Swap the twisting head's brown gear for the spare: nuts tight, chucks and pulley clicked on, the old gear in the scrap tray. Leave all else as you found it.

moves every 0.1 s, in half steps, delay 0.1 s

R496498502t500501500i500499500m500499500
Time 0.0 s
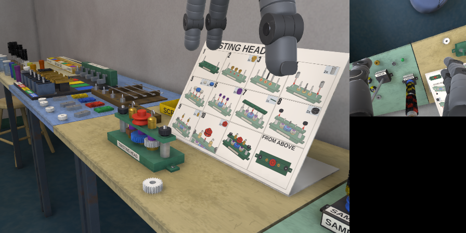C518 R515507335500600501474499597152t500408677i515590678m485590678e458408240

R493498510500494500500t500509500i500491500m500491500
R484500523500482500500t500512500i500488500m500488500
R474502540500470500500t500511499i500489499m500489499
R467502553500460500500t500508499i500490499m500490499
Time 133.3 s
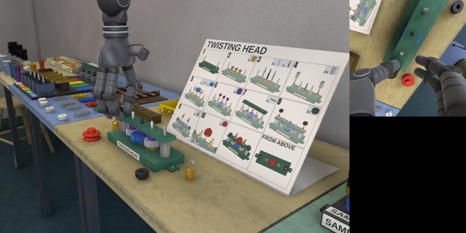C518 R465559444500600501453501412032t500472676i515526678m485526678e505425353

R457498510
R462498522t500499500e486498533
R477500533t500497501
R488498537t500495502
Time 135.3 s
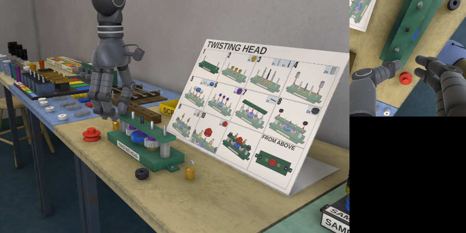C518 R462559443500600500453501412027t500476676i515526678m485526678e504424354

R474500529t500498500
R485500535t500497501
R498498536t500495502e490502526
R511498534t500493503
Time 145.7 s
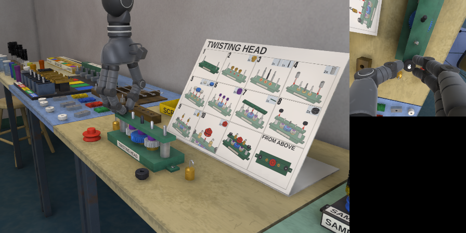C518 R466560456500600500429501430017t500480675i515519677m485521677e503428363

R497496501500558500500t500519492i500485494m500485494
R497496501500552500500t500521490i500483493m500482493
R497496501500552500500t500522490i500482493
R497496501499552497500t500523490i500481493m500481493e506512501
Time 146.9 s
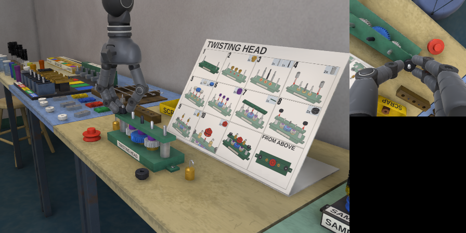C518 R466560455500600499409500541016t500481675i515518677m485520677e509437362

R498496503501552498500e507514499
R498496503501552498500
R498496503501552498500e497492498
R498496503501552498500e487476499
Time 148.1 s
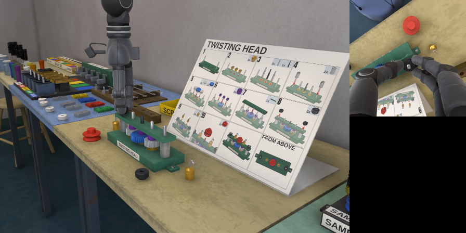C518 R465560455499600500500500600016t500480676i515517677m485520677e511440362

R501496503501552498500
R501496503500552500500
R501496503500550500500e508512498
R501496503501532498500
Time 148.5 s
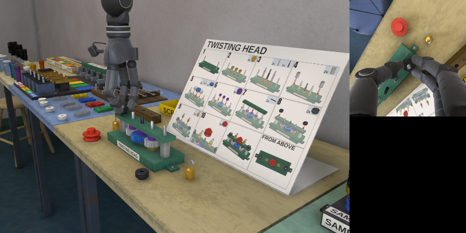C518 R465560455499600500537501593016t500480676i515517677m485520677e510439362

hold
hold
hold
R497498501500500500500
hold
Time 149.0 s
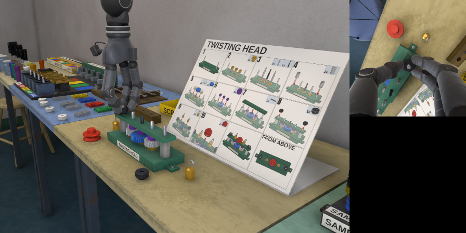C518 R465560455499600500546500589016t500480676i515517677m485520677e510439362

hold
hold
R497498501500500500500
hold
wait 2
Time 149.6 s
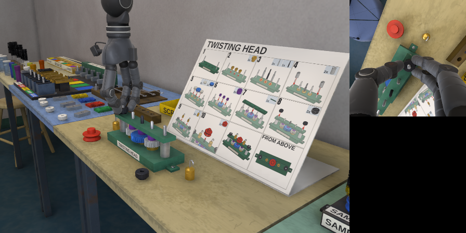C518 R465560455499600500546501589016t500481676i515517677m485520677e510439362

R499496502501496498500t500517492i500488495m500488495
R503496502501490498500t500505498i500496499m500496499
R503496502498482499500t500499500i500501500m500501500
R502494501498468499500t500498500i500502500m500503500
R502496501500440500500t500498500i500503500m500504500e491484500
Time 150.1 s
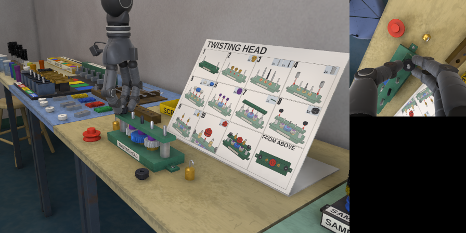C518 R465560455499600500540500592018t500478676i515518678m485520678e510439362

R502496501500414500500t500497500i500504500m500505500
R502498501500400500500m500503500e484476500
R500498500500398500500m500501500
R499498502499398502500i500503500e483474502
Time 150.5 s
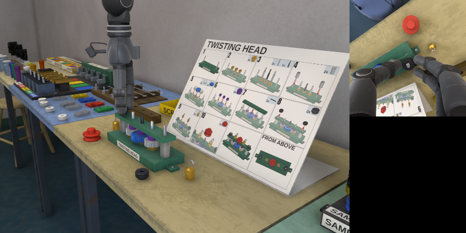C518 R466559455500600500486500599026t500475676i515522678m485525678e507434362

R500498500497400501500t500499500m500501500
R499496502500400500500e481474505
R499498502500398500500t500498500i500502500
R498496503499398502500e477472503
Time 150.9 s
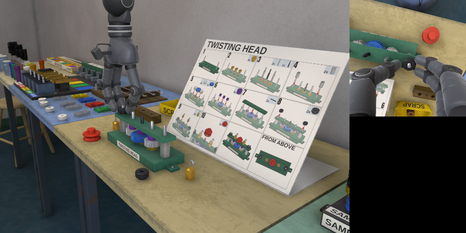C518 R466559455500600500423500564029t500474676i515525678m485526678e503428362

R498498503499400502500
R498498503500400500500
R497498501500400500500e476474505
R497498501500418500500
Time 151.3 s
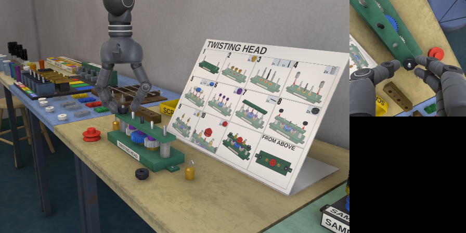C518 R466559456500600500400500495031t500472676i515526678m485526678e499423363

R497496501500456500500
hold
R499498502
hold
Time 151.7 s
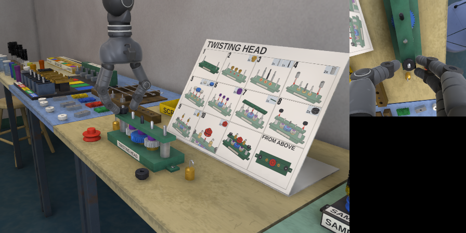C518 R466559456500600500409500458031t500472676i515526678m485526678e496419363

Rt500507500i500493500m500493500
Rt500501500i500499500m500499500
R499500502t500509497i500493498m500493498
R499500502498502499500t500504500i500496500m500496500
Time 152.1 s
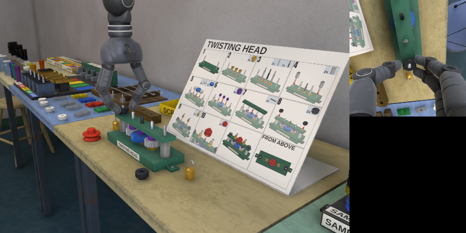C518 R466559456500600500409500459024t500476676i515523678m485523678e496419363

R497500501498506499500t500503501i500500501m500500501
R497498501500512500500t500500501i500499500m500499500
R500500500501522498500t500510496i500491497m500491497
R498500499501538498500t500520490i500483493m500483493
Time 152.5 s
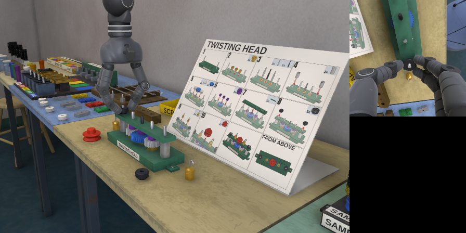C518 R466559456500600499407500463021t500479676i515522678m485522678e496420364

R497498501500548500500m500482493e513514498
R497498501500552500500t500520490i500483493m500483493
R497498501501554498500t500520490i500483493m500483493
R497498501501556498500
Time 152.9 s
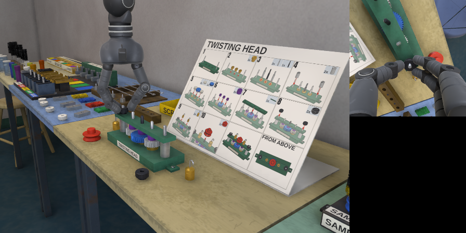C518 R467560456500600499400500493016t500481675i515520677m485520677e498422363

R497498501500556500500e515518497
R497498501500554500500
R497496501501554498500
R497496501501554498500
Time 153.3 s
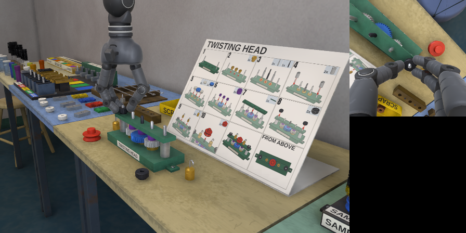C518 R466560455500600499406500533016t500481675i515520677m485520677e501426363

R496498502500554500500e513516498
R496498502500554500500
R496496502501554498500
R496496502501554498500
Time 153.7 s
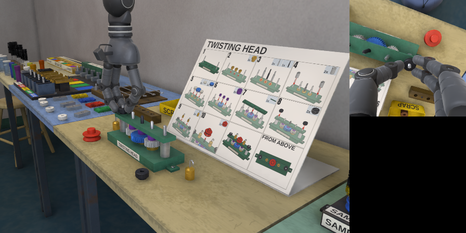C518 R466560455500600499425500567016t500481675i515520677m485519677e504429362

R498498503501554498500e513516498
R498498503500554500500
R498496503502556501500
R498496503503556499500e512516495
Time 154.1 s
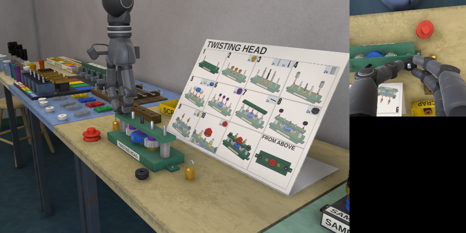C518 R466560455500600499457501590016t500481675i515520677m485519676e506432362

R498496503501554498500
R498496503501554498500
R498496503501556498500
R498496503501554498500e510516499
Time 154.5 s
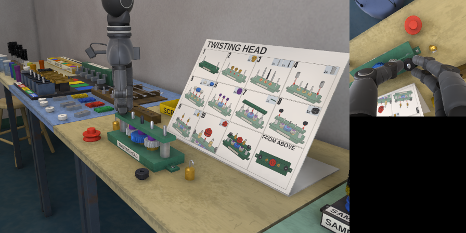C518 R466560455500600499495500600016t500480675i515519676m485519676e508435362

R498496503501554498500
R498496503503554499500
R500496504502546501500e508512498
R500496504500524500500
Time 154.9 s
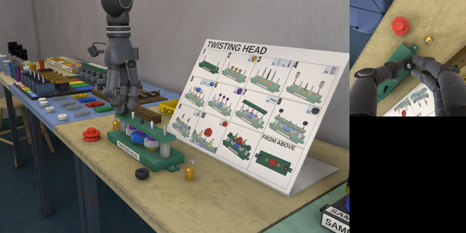C518 R465560455500600500534500594016t500480675i515519676m485519676e510439362

Rt500522490i500485495m500486495
hold
hold
R497498501500500500500
hold
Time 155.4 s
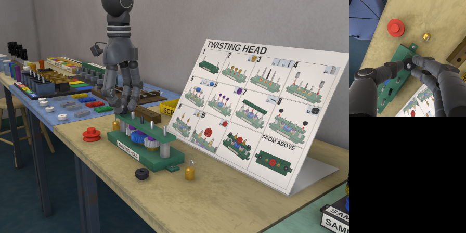C518 R465560455499600499544501590016t500480675i515519677m485519677e510439362

hold
hold
R497498501
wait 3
R499496502500496500500t500517493i500488496m500488496
R500496504501492498500t500506498i500496499m500496499
R500496504501482498500t500499500i500501500m500501500
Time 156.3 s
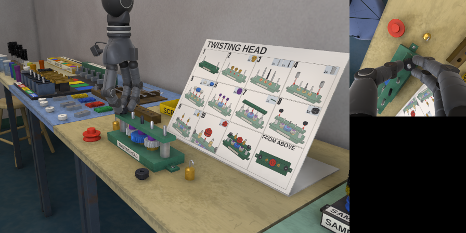C518 R465560455499600499543501590016t500480675i515519677m485519677e510439362

R501496503501468498500t500498500i500502500m500502500
R501498503500442500500t500498500i500503500m500504500e492484498
R500498500500416500500
R500498500499400502500t500500499i500502500
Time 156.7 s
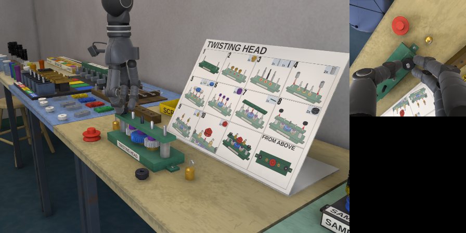C518 R466559455500600500520500598022t500476676i515521677m485521677e509437362

R502498501499400502500e483476502
R501498503500400500500
R499496502500400500500
R497496501498400499500e481474505
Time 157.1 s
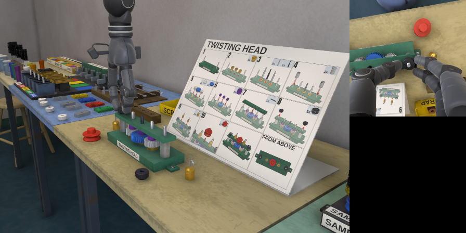C518 R466560455499600500450500587024t500476675i515523677m485523677e505431362

R499498502497400501500i500501500m500501500e478470506
R498498503499400502500t500499501
R499498502499400502500i500501500m500502500e480474503
R499498502500400500500t500498501i500501500
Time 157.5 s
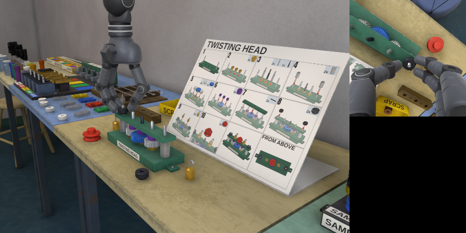C518 R466559456500600499405500532025t500476675i515524677m485524677e501425363

R496496502500400500500t500498501e474472506
R496498502500418500500i500501501
R497498501500456500500t500498501m500501501
hold
